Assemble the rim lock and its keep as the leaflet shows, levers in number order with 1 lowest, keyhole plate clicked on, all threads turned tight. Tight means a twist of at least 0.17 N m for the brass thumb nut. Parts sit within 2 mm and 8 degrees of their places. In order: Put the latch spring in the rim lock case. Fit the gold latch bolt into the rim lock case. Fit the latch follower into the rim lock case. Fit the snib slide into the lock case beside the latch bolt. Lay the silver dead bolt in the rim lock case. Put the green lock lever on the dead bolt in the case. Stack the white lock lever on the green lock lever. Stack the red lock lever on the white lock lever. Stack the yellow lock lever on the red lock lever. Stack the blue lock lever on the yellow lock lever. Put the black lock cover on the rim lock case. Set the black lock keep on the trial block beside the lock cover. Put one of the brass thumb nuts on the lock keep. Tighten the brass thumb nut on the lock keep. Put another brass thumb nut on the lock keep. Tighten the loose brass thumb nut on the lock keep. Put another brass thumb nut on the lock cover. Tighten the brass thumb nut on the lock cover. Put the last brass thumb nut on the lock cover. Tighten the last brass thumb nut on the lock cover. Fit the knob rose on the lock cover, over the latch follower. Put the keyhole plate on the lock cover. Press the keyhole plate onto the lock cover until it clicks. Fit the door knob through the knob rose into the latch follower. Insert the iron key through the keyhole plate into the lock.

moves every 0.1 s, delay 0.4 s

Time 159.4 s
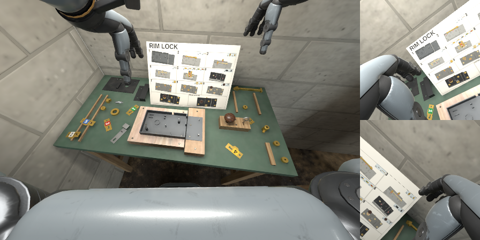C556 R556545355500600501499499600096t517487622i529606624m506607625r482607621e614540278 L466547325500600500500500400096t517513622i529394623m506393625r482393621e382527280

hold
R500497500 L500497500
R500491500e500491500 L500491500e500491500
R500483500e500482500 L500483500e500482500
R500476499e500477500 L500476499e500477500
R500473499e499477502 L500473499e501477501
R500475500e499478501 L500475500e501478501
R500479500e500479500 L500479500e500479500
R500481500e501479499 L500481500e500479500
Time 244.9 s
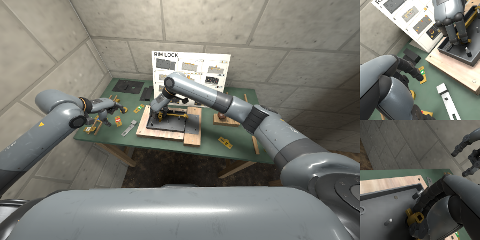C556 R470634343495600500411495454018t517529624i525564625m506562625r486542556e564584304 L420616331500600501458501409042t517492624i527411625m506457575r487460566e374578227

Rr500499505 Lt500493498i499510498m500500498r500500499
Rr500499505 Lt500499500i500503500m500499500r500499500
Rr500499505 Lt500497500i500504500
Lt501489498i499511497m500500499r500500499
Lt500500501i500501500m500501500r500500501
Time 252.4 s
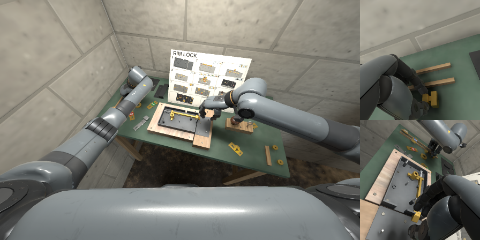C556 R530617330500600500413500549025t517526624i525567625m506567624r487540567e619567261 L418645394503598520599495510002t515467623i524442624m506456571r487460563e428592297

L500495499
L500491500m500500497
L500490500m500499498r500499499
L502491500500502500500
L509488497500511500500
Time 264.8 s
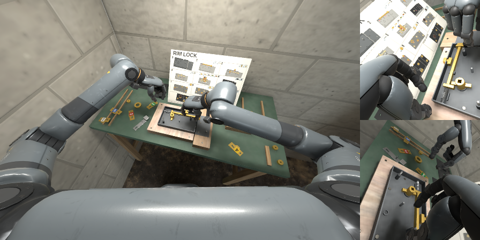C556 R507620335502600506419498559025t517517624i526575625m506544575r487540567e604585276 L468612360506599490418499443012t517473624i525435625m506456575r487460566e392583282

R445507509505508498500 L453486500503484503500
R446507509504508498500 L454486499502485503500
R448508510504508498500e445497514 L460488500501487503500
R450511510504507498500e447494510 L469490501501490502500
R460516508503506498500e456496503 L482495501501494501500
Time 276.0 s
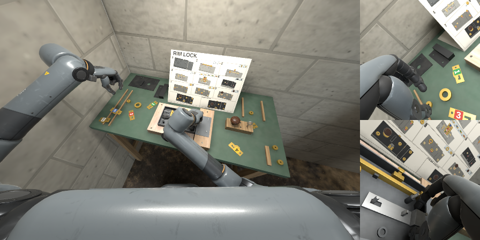C556 R515636333515599498551493586019t515522624i526571625m506544567r487542559e554621252 L421599361500600500459500409012t517473624i525435625m506456575r487460567e375572259

R500483500t499502500
hold
hold
Rt500501500
Rt500499500i500502500
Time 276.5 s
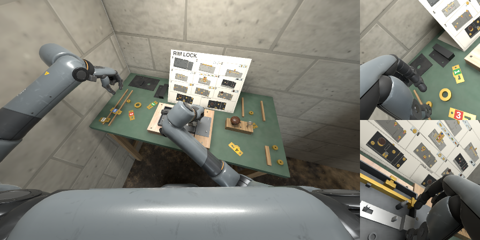C556 R515627333515599498551494586022t518519623i526571625m506544574r487541566e552620255 L421599361500600500459500409012t517473624i525435625m506456575r487460567e375572259

Rt500492502i501510502
Rt500480502i502522502r500500501
Rt500472499i503527499
Rt500476496i502522496
hold
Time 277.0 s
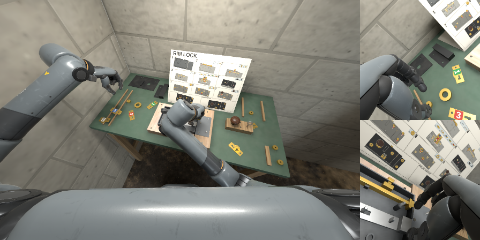C556 R515626333515599498551494586022t517520624i526572625m506544574r487541566e551620256 L421599361500600500459500409012t517473624i525435625m506456575r487460567e375572259

Rt500493498
hold
hold
R487500509499493499500t500512502i499489502
R474500518499487499500i498484500
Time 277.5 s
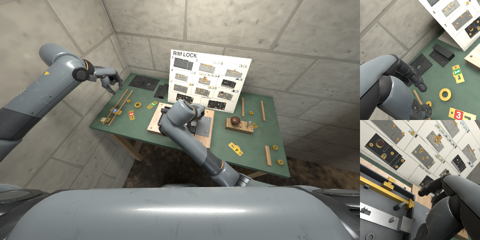C556 R515626333515599498551494586069t517489622i529604624m506544574r487541567e551620256 L421599361500600500459500409012t517473624i525435625m506456575r487460567e375572259

R465499525499483499500t500510501i499485497
R460500528499480499500t500508498i499488491
R458500529500478499500t500510492i499488485e490488528
R457499529500478499500t500513486i499490489e492486530
R458499529500478499500t500511486i500497494e498482537
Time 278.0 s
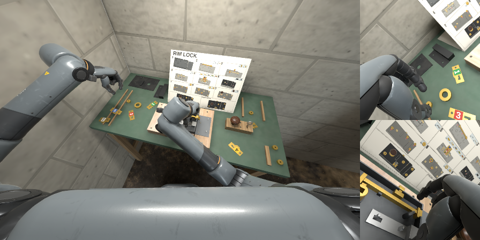C556 R508626339517599499540494592054t517498624i528591624m506544574r487541567e549619260 L421599361500600500459500409012t517473624i525435625m506456575r487460567e374572259

R458499529500479500500t500506496i500500499e505476543
R458499530500479500500t500509500i499490497m500500498r500500498e506469546
R458499530500478500500t500502498i500499500m500500501r500499500e503464544
R459500530501478500500t501505497i500494498m500499500r500500499e498463539
R460501529501479500500t500497497i500505501m500500501r500500501e489467529
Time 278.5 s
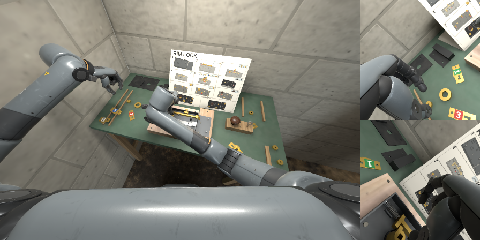C556 R485626355520598505500495600029t517515610i527576609m506544574r487541567e544612277 L421599361500600500459500409012t517473624i525435625m506456575r487460567e375572259

R461507527501479500500
R464514525501480500500
R475521517501482500500t500499500i500501500
R487524509501486500500
R496517504501492500500
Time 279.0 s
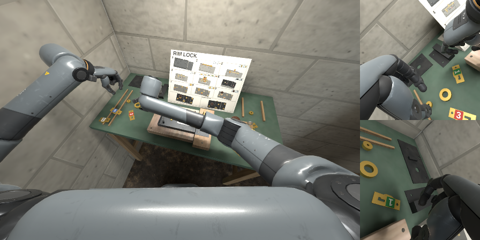C556 R462627371519597513461495592023t517519608i526573608m506544574r487540566e543594298 L421599361500600500459500409012t517473624i525435625m506456575r487460567e375572259

hold
hold
R500500499500500501500
hold
R500502500
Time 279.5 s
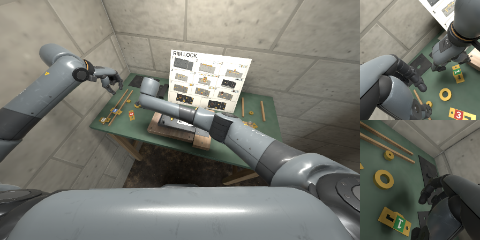C556 R453636378517597518440496580026t517517608i527575609m506544575r487540567e535588300 L421599360500600500459500409012t517473624i525435625m506456575r487460567e375572259

R500512501500501500500
R500523502
R500527501e496501498
R500525500e499498501
R501519500e499497502
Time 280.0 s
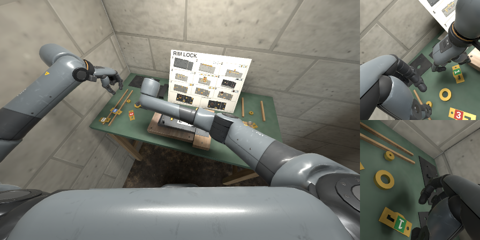C556 R453637378516597518440495580026t517517608i527575609m506544575r487540567e535589300 L421599361500600500459500409012t517473624i525435625m506456575r487460567e375572259

R501514500e498498501
hold
R500502499
R500502500
hold
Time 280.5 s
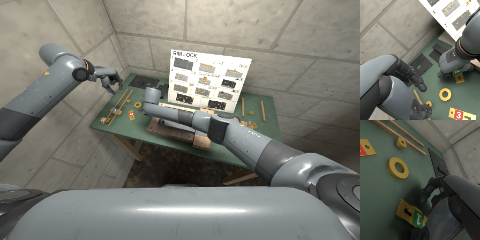C556 R453650378516597518440495580026t517517608i527575609m506544575r487540567e533589299 L421599360500600500459500409012t517473624i525435625m506456575r487460567e375572259

Rt501502501i500498501
Rt501504501i500495501
R501502500500501500500
Rt500504500i499495500
R501502500500500500500i499495500
Ri499495500
Rt500502500i499495500
Rt500503500i499495500
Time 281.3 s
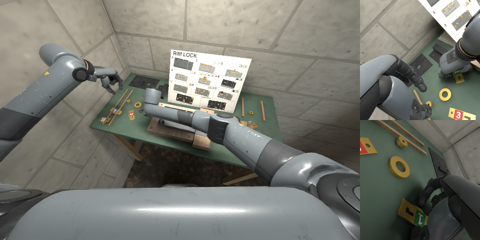C556 R453650379516597518441495580022t517520608i526571609m506544575r487540567e532588300 L421599361500600500459500409012t517473624i525435625m506456575r487460567e375572259

R500502500t501504500i500495500
Rt501501500i500498499r500500499
Rt501503499i500496498m500500498r500500497
Rt501504498m500500497
Rm500500497r500500497
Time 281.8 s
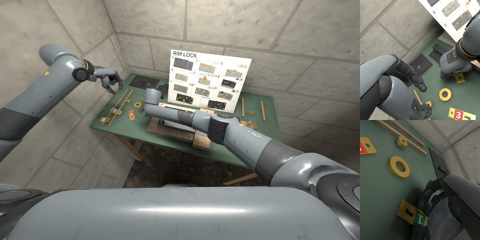C556 R453650379516597518441495580016t517523607i526565609m506544575r487540567e533588300 L421599361500600500459500409012t517473624i525435625m506456575r487460567e375572259

Rt501503499m500500497r500500497
Rm500500497r500500497
hold
Rm500500497r500500497
R501502500
R500497500m500500497r500501497
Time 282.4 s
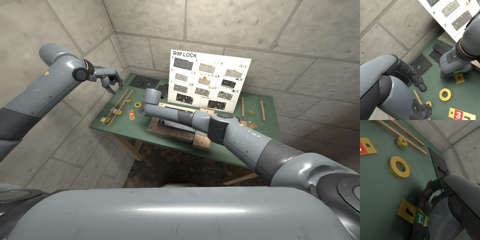C556 R452650379516597518441494580015t517524608i526566609m506544570r487541562e532588300 L421599361500600500459500409012t517473624i525435625m506456575r487460567e374572259

R500490500
R500481500m500500497
R501475499500498501500t500501499i500496498r500501499
R504472496500489501500t500500499m500500501r500501501
R509473494500480500500m500500503r500500502
R514478489500476500500i500497499m500500503r500499503e540492510
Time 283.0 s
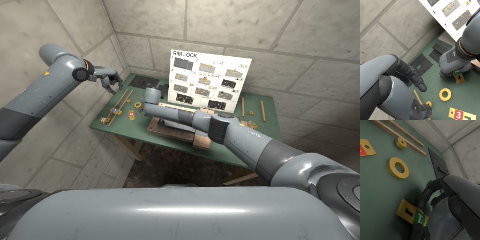C556 R453648378516597518441495580015t517524608i526566609m506544566r487541558e533588300 L421599360500600500459500409012t517473624i525435625m506456575r487460567e375572259

R518483485500475500500
R521488482500474500500t500502499i500497499
R522492481500474501500i500496499r500500499
R523495481500475501500t501504499i500495499m500500499r500501498
R523497481500475500500t501504499i500496499m500500498
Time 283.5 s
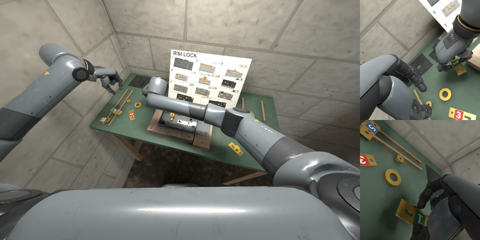C556 R456635375510597521423494563015t517523608i526565609m506544567r487542559e547586304 L421599361500600500459500409012t517473624i525435625m506456575r487460567e375572259

R519499484499480500500t500504501i500497501m500500508r500499508
R509499492499490500500t500504501i500497501
Ri499496501m500500507
R499500500t500504500i500495500
Rt499504500i499495500
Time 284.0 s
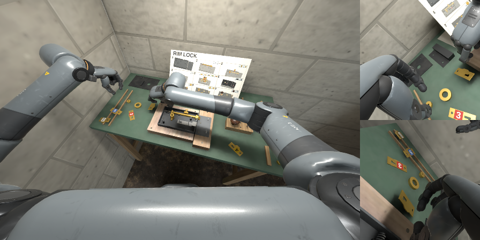C556 R467631365499597525402494520008t518527607i525560608m506544566r487542558e568580305 L421599361500600500458500409012t517473624i525435625m506456575r487460567e375572259

Rt499504500i499495500
Rt500504500
Rt500504500 Lt506497500i501494501m500500502
Rt500505500 Lt531484496i502478501m500499517r500501508
Rt500505500 Lt548465484i505446490m500467546r500490534
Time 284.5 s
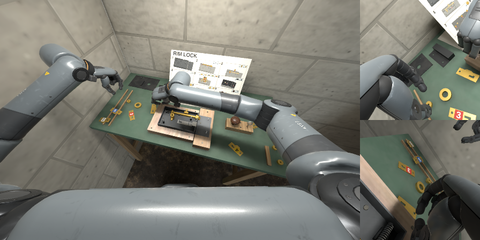C556 R470631363497597523401494512000t518533608i525554609m506544575r487541567e572578305 L421599361500600500459500409012t517473624i525435625m506456575r487460567e375572259

Rt500505500 Lt543450468i507437476m500414539r496448551
Rt501502498i500497498m500500499r500500499 Lt515444458i505452474m500397505r492407527
Rt501504497i500495497m500500497r500500497 Lt490456466i503477482m500427479r492411493
Rt501504497 Lt489478483i501494494m500481489r496457485
Rm500500497r500500497 Lt493494496i500502501m500500499r499490492
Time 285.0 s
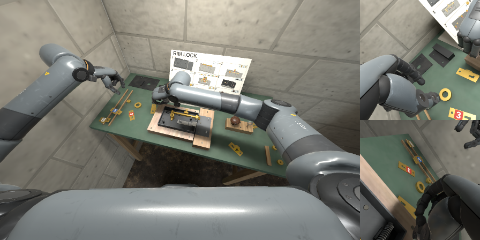C556 R470631363497597523401494512000t517539608i524551609m506544575r487541567e571578305 L421599361500600500459500409012t549458620i528407625m506452599r487461581e375572259

Rm500500497r500500497 Lt498505507i499509508m500531517r501510507
Rm500500497r500500497 Lt492512514i498517514m500581508r505556515
Rt501503498m500500497r500500497 Lt483517516i498520515m500599467r508592486
Ri500497498m500500497r500500497 Lt477516511i498515510m500567441r506579448
Rm500500497 Lt485512507i499510505m500522451r502538443
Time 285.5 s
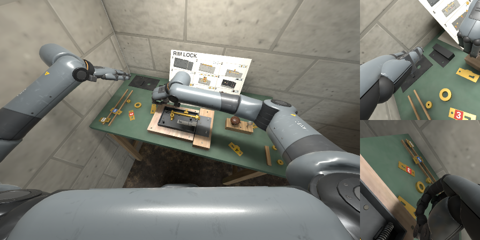C556 R470631363497597523401494512000t517540607i524550609m506544572r487541564e571578305 L421599361500600500459500409025t562400576i533361601m506355610r479365605e375572259

Rm500500497r500501497 Lt491505500i499508503
Rt501503498m500500497 Lt497503500m500500494
Ri500498498m500501498 Lt498502500r500499497
R500490500t500500499i500500499m500501500r500501500 L504508500502502499500i500501501
R500475500m500500502r500500502 L511521500506505497500
